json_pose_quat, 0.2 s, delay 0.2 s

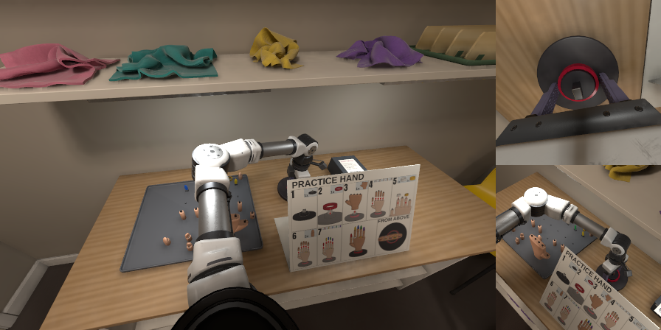R 736 -301 29, 0 0 -100, -100 5 0, 76. Base. Camera 252 -13 629, 73 -12 -67, -16 -99 0
{"arm": {"position": [0.736, -0.301, 0.029], "rotation": [0.000, -0.690, 0.723, 0.000], "gripper": 0.076}, "base": [0.000, 0.000, 0.000]}

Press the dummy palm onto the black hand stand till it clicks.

{"arm": {"position": [0.736, -0.301, 0.040], "rotation": [-0.001, -0.690, 0.723, 0.000], "gripper": 0.084}}
